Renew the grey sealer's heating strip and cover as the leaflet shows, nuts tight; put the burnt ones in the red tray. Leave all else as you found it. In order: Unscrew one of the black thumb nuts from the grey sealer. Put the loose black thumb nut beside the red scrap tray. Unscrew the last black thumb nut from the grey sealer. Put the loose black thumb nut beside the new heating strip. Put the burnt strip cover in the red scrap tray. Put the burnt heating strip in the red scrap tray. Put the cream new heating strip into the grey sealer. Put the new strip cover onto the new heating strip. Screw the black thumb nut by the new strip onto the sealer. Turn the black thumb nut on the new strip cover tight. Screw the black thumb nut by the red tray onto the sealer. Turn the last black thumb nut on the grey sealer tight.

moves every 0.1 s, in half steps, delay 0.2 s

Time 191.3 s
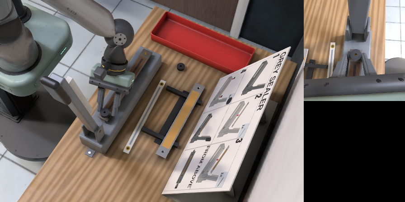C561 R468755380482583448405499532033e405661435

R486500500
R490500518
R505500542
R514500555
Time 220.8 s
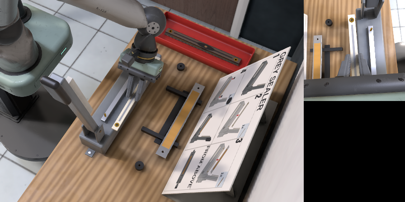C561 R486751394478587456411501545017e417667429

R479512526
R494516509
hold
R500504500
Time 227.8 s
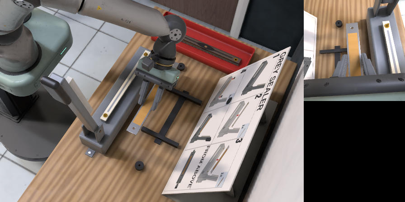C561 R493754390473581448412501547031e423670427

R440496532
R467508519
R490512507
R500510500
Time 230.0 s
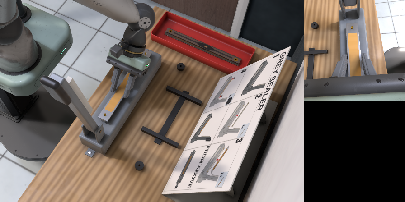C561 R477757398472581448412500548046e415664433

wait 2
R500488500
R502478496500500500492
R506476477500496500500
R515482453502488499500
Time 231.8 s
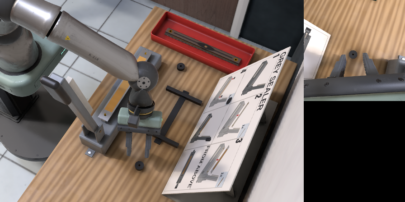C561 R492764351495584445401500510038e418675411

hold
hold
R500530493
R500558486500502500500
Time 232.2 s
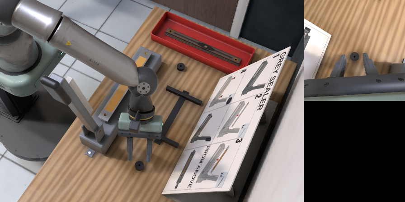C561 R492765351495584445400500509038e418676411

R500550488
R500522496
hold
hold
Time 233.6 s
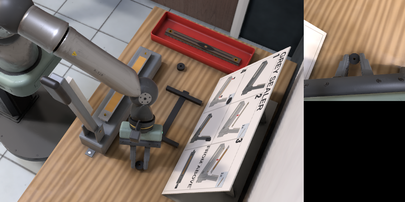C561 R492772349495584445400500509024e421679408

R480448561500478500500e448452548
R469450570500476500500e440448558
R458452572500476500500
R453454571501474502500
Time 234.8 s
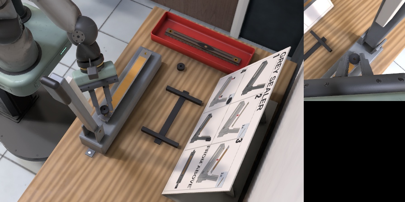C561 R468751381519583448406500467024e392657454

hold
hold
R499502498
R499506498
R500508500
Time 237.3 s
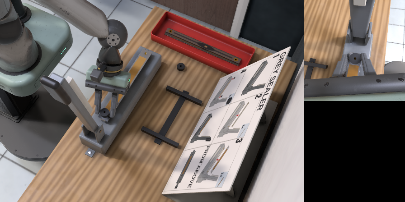C561 R468755380487584447403500524032e401660436

R507500529
R499500524
R488500508
R484498489
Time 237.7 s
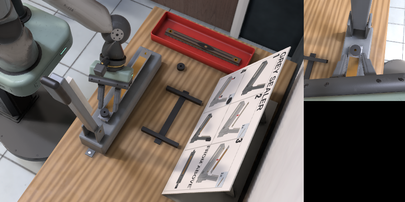C561 R469755385486584447403500524032e402660436

R481500463500500500500
R483500444
R488502448
R498500468e503508475
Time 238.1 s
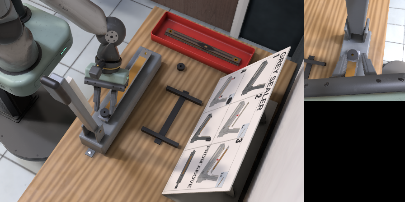C561 R467755381487584447403500524032e400660438

R511500491
R518500512
R520500539
R519500555
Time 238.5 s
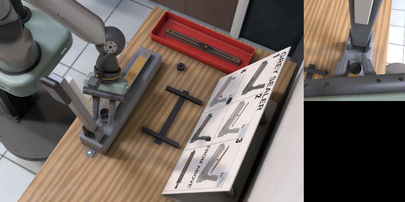C561 R467755376486584447403500525033e401661433

R511500550
R502500532
R489500509
R482500488
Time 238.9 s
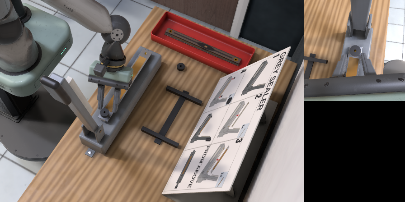C561 R469755385486583447403500524032e402661436

R481500463
R484500446
R489500450
R499500469
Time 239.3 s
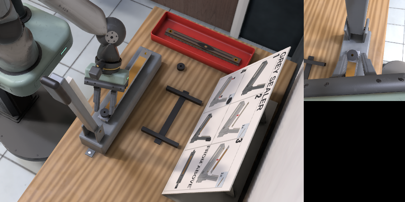C561 R467755381487584447403500524033e400660437

R511500491
R519500511
R519498537
R517498556
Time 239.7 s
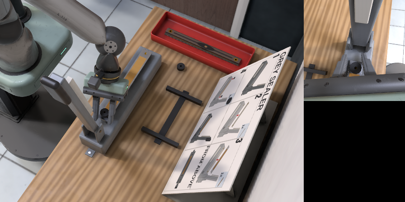C561 R467755376487584447403500524032e401661434

R512498552
R501500531
R488500508
R482500488
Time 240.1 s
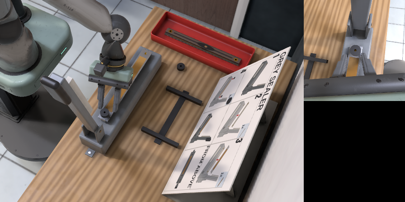C561 R469755385487584447403500524032e402660436

R481500463
R484500446
R489500450
R499500469e503506475
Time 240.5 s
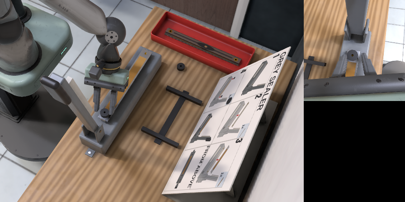C561 R467755381487584447403500524032e400660438

R511500491
R516500511
R519500537
R517500556
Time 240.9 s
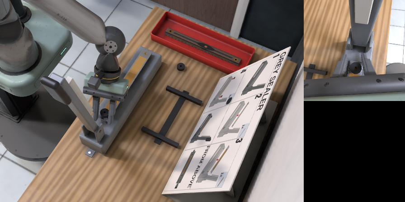C561 R468755376486584447403500524032e401661433

R512500552
R499500532
R488500508
R482500488
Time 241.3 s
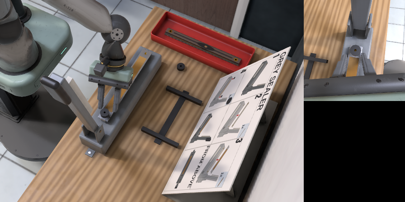C561 R469755385487584447403500524032e402660436

R481500463
R484500446
R489500450
R498500468
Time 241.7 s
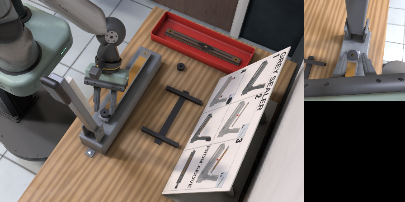C561 R467755381488584447403501523033e400660437

R512500492
R518500512
R519500537
R519500555
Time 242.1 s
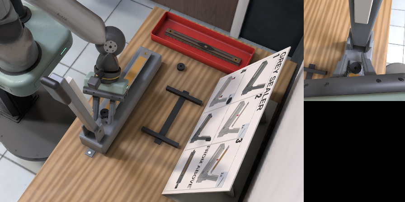C561 R467755376487584447403500524032e401661434

R512500552
R499500532
R488500508
R482500488
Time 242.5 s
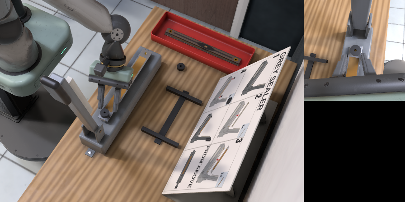C561 R469755386487584447403500524032e402660437

R481500463
R484498446
R489500450
R499500469
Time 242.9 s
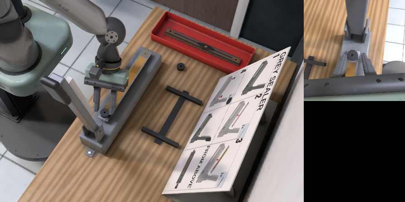C561 R466755379487584447403500524032e400660437

R511500491
R516500511e506506487
R519500537e505502497
R518500553
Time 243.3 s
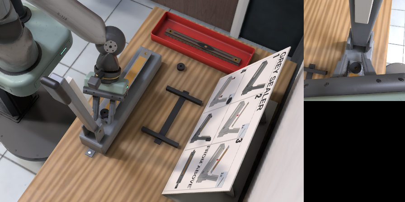C561 R467755376487584447403500524032e401661434

R510500541
R497500514
hold
hold
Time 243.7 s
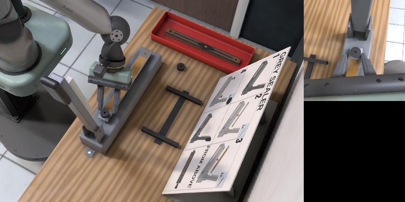C561 R469755384487584447403500524032e402661435

R500500500
hold
R498500501
R493500500
R487502494
R486502478
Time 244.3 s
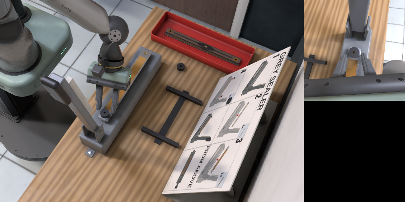C561 R468755384487584447403500524032e401660436

R486500464
R494500468
R501500480
R512500492
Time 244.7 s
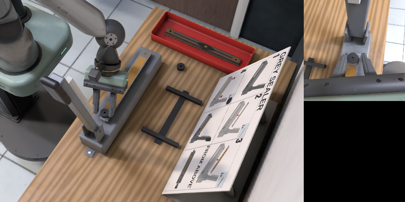C561 R466755379487584447403500524032e400660436

R516500506
R515500524
R514500536
R506500532
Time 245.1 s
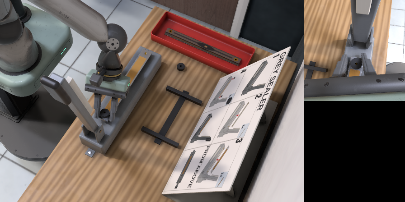C561 R468755378486584447403500525033e402661434

R498500523
R488500508
R484498494
R485500476
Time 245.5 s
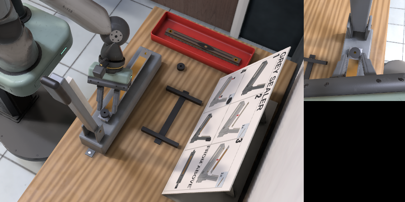C561 R469755384486584447403500524032e401660436

R487500465
R493500467
R502500477
R511500491
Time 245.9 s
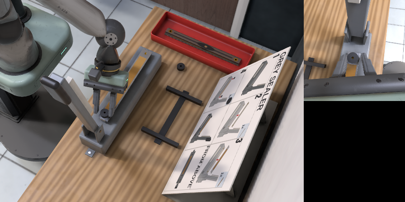C561 R466755379487584447403500524032e400660436

R517500508
R515500524
R514500536
R507500536
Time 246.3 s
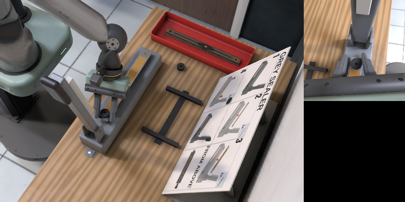C561 R468755378486584447403500525032e401661434

R500500522
R497500509
hold
hold
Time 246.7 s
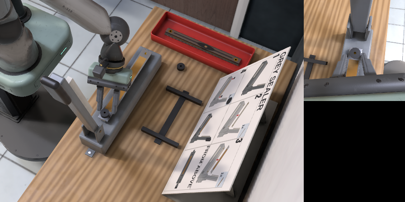C561 R469755384487583447403500524032e402660436

R497500492500488500500
R496500486500474500500
R494498487500468500500
R496498491500468500500
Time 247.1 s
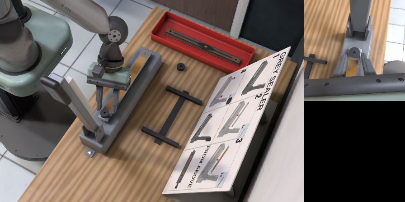C561 R468755383489584446402500521032e401660437

R500500493500470500500
R501500494500470500500
R501500494500470500500
R501500497499472498500
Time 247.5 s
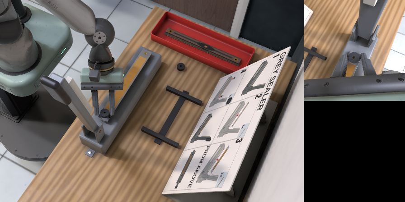C561 R468755381503584445400500494032e395658445

R502500499499482498500
hold
hold
hold
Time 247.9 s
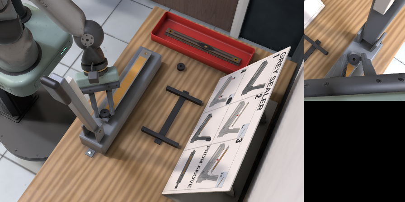C561 R468755380513583446403500477032e394657449

R500500500500500500468
hold
hold
hold
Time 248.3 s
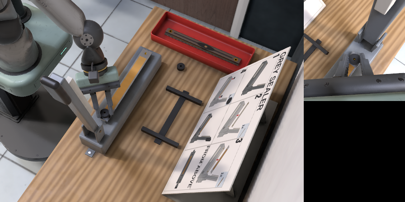C561 R468755380513583446403500477024e394657449

R500500500500504500500
R500500500501516502500
R498500501501532502500
R498500501500538500500
R498500501500538500500
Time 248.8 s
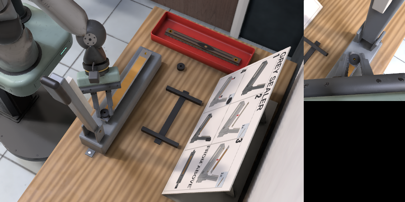C561 R468755380506583445401500489024e395658445

R498500501500540500500e520510456
R498500501500540500500
R498500501500540500500
R498500501500540500500
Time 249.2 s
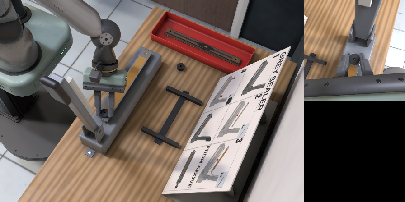C561 R468755380492583445401500515024e398659439

R498500501502540499500
R498500501502540499500
R498500501500540500500
R498500501500540500500
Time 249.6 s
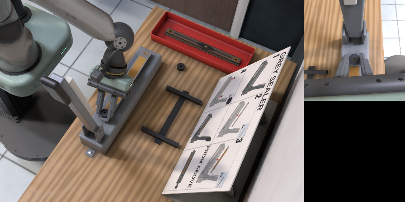C561 R467755380477584450410500543024e404662431

R498500501500542500500
R498500501500542500500
R498500501499542498500
R498500501499542498500
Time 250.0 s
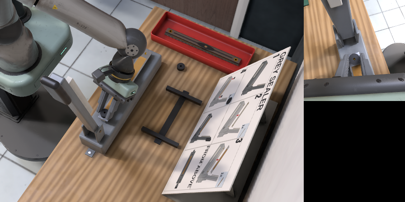C561 R467755380463584459426500567025e409665425

R498500501500540500500
R498500501500540500500e518518472
R498500501500540500500
R498500501500540500500
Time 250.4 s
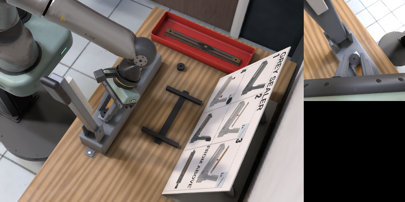C561 R467755381453583472449500586025e415669421

R499500503500538500500
R501500502500538500500
R498500501500538500500
R498500501499538498500
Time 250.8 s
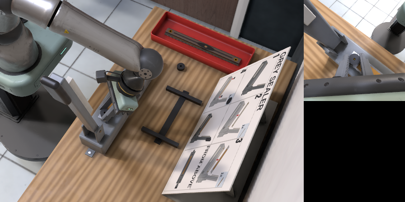C561 R467755381446583487477500597024e418673416

R498500501499526498500
hold
hold
R500500500500504500513
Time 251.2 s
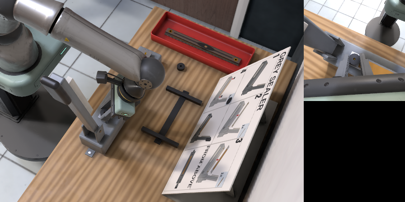C561 R467755381445584498496500600023e420675413

hold
hold
hold
hold
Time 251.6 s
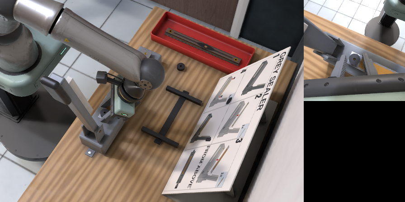C561 R467755381445584498497500600036e420675413

hold
R500482500
R501464502500498500500
R513462513500486500500
R526470526500474500500
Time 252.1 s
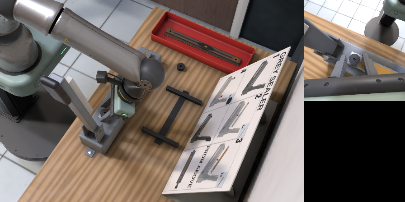C561 R467753381445584499498500600036e420674414

R537480536500466500500
R542492539500464500500
R547498543498464501500
R545502545498464501500e518504512
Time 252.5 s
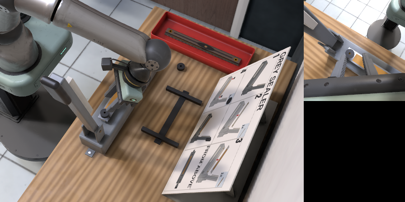C561 R473746387447584487477500597036e421672419

R545506545500464500500
R546506542502464499500
R547508543500464500500
R547510543500464500500
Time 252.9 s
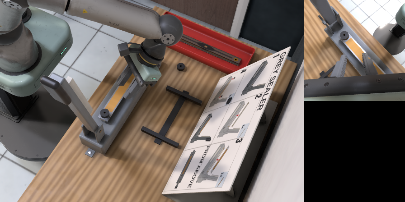C561 R482747396451583474454500589036e424673421

R547512543500462500500
R547512543500462500500
R547512543500464500500
R547514543500464500500
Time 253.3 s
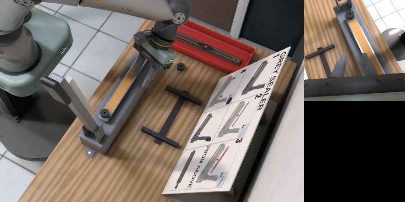C561 R493749405460583462430500572036e429674425

R545514545500464500500e520510506
R548516545502464499500
R547520543502464499500
R546520546499462498500
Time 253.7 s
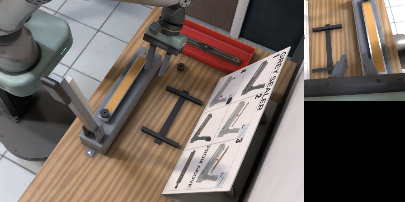C561 R503752415472583452413500549036e435676427

R545522545499462498500
R547524543500464500500
R543528541500464500500
R539532539500466500500
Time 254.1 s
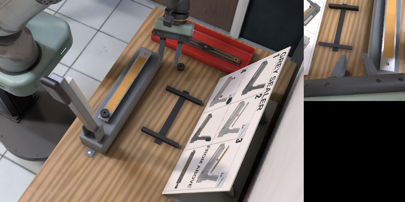C561 R514757425488583446403500523036e440679430

R530528528502472499500
R522522519502480499500e511512495
R510512508
R502504503500498500500
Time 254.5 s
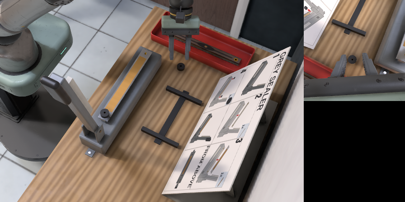C561 R523763433501583445400500498036e444682431

hold
hold
R501532490
R502560484
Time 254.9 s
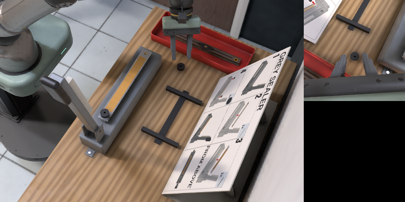C561 R524764435504583445400500493036e445683431

R501548487
R500520496
hold
R500504500
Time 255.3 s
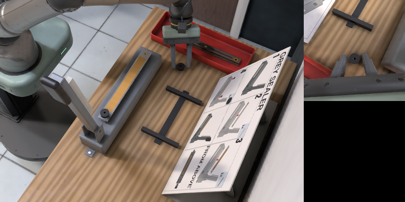C561 R524773432503583445400500494036e448686430

R500500500500500500464
hold
hold
hold
